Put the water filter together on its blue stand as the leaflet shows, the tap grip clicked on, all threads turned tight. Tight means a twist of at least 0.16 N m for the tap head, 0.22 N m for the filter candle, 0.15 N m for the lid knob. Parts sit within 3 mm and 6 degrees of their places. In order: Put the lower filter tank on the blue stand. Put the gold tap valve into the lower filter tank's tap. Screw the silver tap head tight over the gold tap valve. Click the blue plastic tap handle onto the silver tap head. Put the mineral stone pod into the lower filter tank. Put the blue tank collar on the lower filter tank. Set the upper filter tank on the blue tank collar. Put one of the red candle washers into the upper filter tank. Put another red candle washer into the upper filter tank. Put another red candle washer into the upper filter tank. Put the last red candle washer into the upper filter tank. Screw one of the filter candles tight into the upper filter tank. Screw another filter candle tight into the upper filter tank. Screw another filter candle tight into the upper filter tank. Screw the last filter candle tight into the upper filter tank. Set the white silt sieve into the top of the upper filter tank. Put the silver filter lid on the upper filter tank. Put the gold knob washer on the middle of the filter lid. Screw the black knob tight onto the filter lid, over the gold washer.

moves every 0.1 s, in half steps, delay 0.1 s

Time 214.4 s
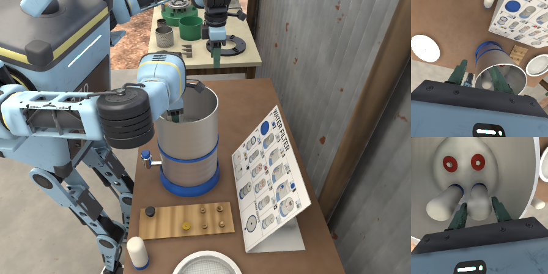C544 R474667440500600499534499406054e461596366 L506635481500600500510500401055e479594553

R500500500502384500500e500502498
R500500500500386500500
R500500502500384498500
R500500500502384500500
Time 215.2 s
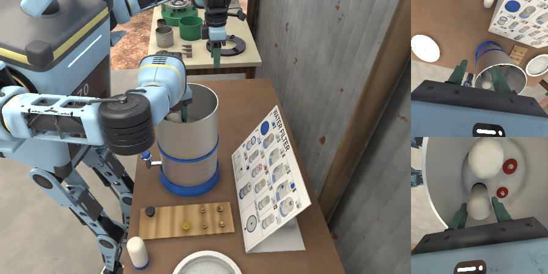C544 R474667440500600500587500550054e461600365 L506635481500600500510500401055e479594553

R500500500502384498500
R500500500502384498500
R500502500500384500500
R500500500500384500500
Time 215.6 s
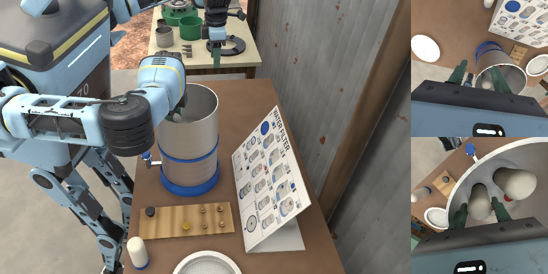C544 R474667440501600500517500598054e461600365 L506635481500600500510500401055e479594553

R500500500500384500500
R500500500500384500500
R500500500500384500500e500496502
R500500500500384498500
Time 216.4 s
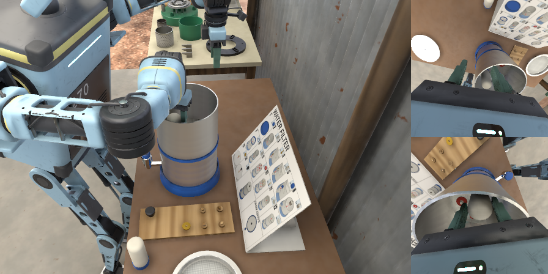C544 R474667440501600500404501529054e461602365 L506635481500600500510500401055e479594553

R500500500500500500460
R500500500500500500490
R500500500500514500490
R500500500500558500490
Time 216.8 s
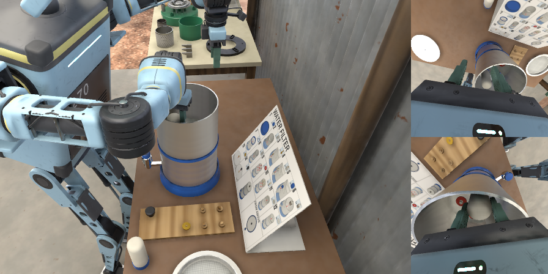C544 R474667440501600500404501529047e461602365 L506635481500600500510500401055e479594553

R500500500500598502500
R500500500500614502500
R500500500500616502500e500492502
R500500500500616502500
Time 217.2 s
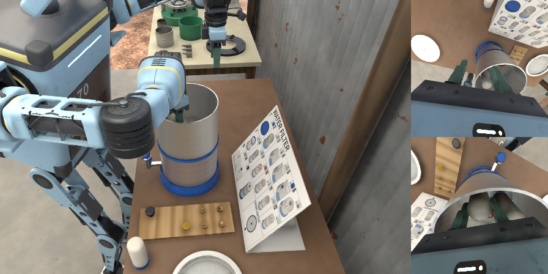C544 R474667440501600500447501585047e461602365 L506635481500600500510500401055e479594553

R500500500500616502500
R500500500500616502500
R500500500500616502500
R500500500500616502500
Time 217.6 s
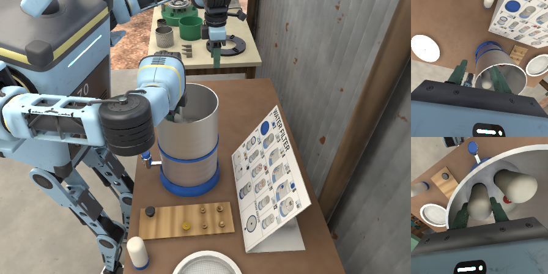C544 R474667440501600500531500595047e461600365 L506635481500600500510500401055e479594553

R500500500500618502500e500492500
R500500500500618502500
R500500500502616502500
R500500500502614502500
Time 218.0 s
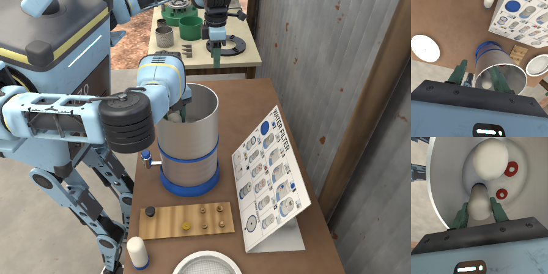C544 R474667440501600499593499536047e461599366 L506635481500600500510500401055e480594553

R500500500502616502500
R500500500502616502500e498492498
R500500500502616502500
R500500500502616502500
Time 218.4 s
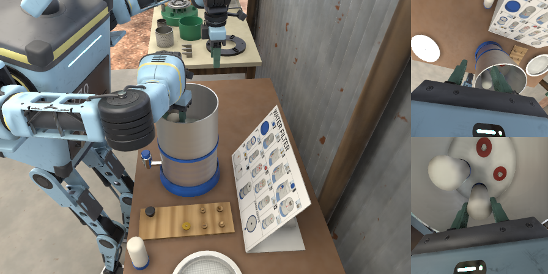C544 R474667440501600499588499452047e461598366 L506635481500600500510500401055e479594553

R500500500502616502500
R500500500502616502500
R500500500502616500500
R500500500502618500500e500488498
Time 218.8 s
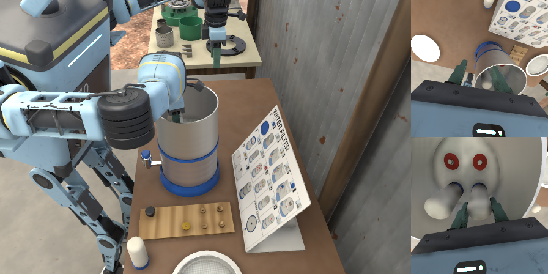C544 R474667440501600499520499402047e461597366 L506635481500600500510500401055e479594553

R500500500502616500500
R500500500502616500500
R500500500500618500500
R500500500500618500500
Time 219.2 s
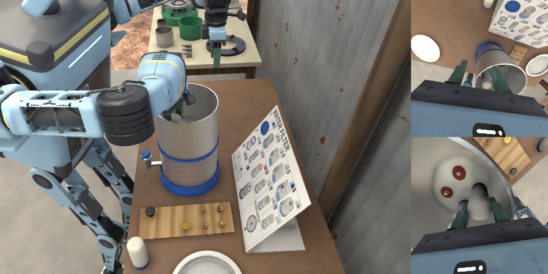C544 R474667440500600499437500422047e461595367 L506635481500600499510499401055e480595553

R500500500500602500500
R500500500500558500500
hold
hold
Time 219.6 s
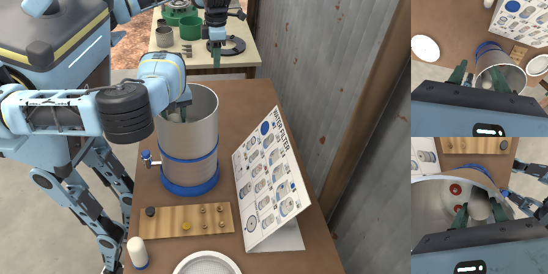C544 R474667440500600500405500470047e461594367 L506635481500600500510500401055e480595553

R500500500500500500510
R500500500500500500507
R500500500500498500500
R500500500500464500500
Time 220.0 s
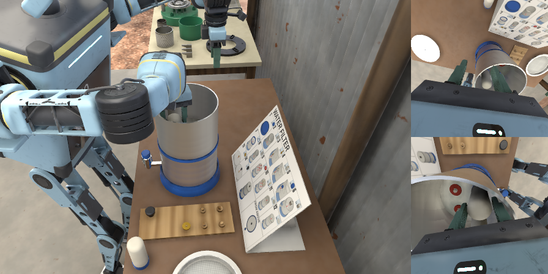C544 R474667440500600500405500470054e461594367 L506635481500600500510500401055e480595553

R500500500500418500500e498500500
R500500500500392500500
R500500500502384500500
R500502500502384500500
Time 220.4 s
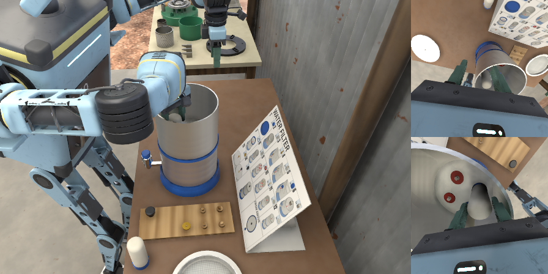C544 R474667440500600500440500420054e461594367 L506635481500600500510500401055e479594553

R500500500500384498500
R500500500500384498500
R500500500500384500500
R500500500500384500500
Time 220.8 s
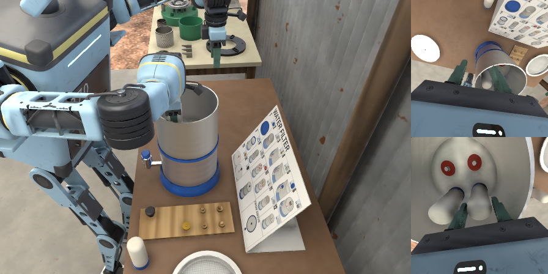C544 R474667440501600500523499403054e461597366 L506635481500600500510500401055e479594553

R500500500502384500500e500500498
R500500500502384500500
R500500500500384500500
R500500500500384500500
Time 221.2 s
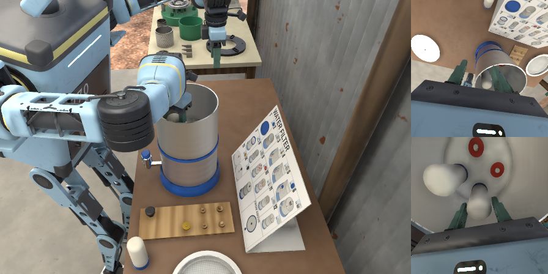C544 R474667440500600500589500455054e461598366 L506635481500600500510500401055e479594553

R500500500500382500500
R500500500502384500500
R500500500502384500500
R500500500500384498500e500498500
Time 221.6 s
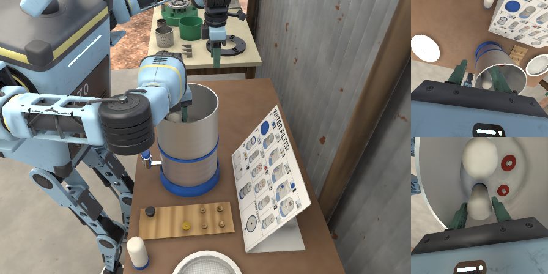C544 R474667440500600500592500539054e461600365 L506635481500600500510500401055e479594553

R500500500500384498500
R500500502500384500500
R500500500500384500500
R500500500502384500500
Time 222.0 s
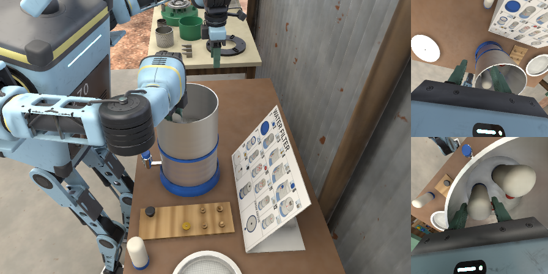C544 R474667440500600500528500596054e461600365 L506635481500600500510500401055e479594553

R500500500500384500500
R500500500500384500500e500498502
R500500500500384500500
R500500500500384500500
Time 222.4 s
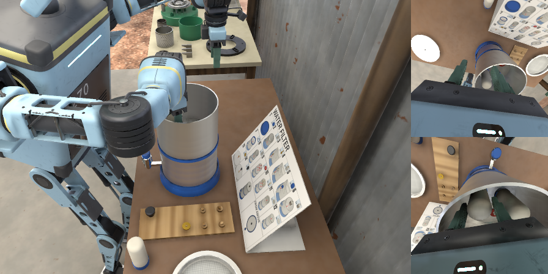C544 R474667440500600500444500583054e461601365 L506635481500600500510500401055e479594553

R500500500500384500500
R500500500502420500500
R500500500502466500460
R500500500500492500460
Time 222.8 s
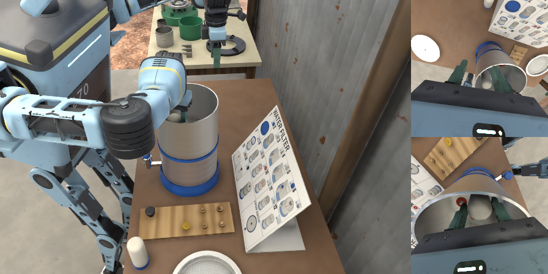C544 R474667440500600500404500529053e461602365 L506635481500600500510500401055e479594553

R500500500500500500490
R500500500500502500490
R500500500500502500490
R500500500498532500500
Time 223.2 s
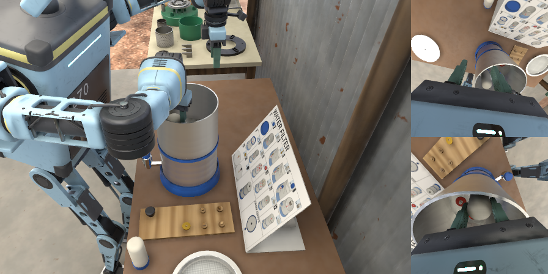C544 R474667440500600500404500528047e461602365 L506635481500600500510500401055e479594553

R500500500498578500500
R500500500498602500500e500490502
R500500500498608500500
R500500500498610502500
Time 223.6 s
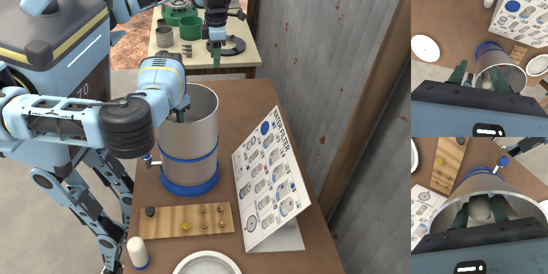C544 R474667440501600501435500576047e461601365 L506635481500600500510500401055e479594553

R500500500498610502500
R500500500498608502500
R500500500498610502500
R500500500498610502500e500492504
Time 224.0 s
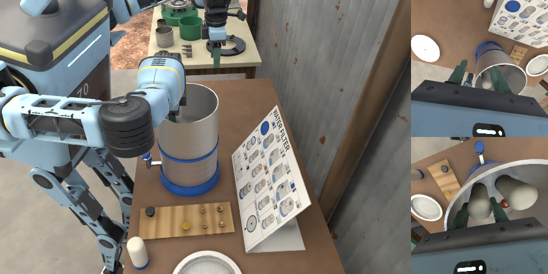C544 R474667440501600500501500600047e461601365 L506635481500600500510500401055e479594553

R500500500500610504500
R500500500500610504500
R500500500500608502500
R500500500500608502500
